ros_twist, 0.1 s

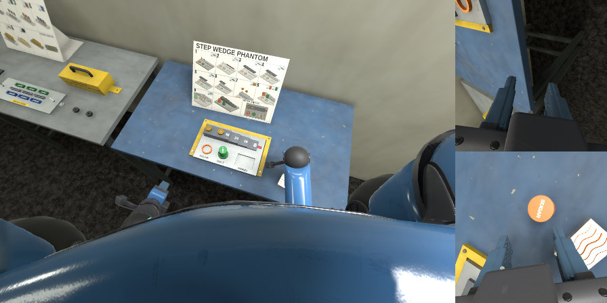R 335 -308 79, 25 -30 -92, -96 -22 -18, 55. L 272 215 127, 61 0 -79, -64 59 -49, 40. Base. Head -7 66. Camera 89 -7 821, 41 -5 -91, -12 -99 0

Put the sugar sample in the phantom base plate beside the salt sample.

right_twist: {linear: {x: -0.006, y: -0.121, z: -0.006}, angular: {x: -0.36, y: 0.32, z: 0.27}}
right_gripper: {position: 0.055}
left_twist: {linear: {x: 0.000, y: 0.000, z: 0.000}, angular: {x: 0.00, y: 0.00, z: 0.00}}
left_gripper: {position: 0.040}
cmd_vel: {linear: {x: 0.000, y: 0.000}, angular: {z: 0.00}}
head: {pan: 0.00, tilt: 0.00}
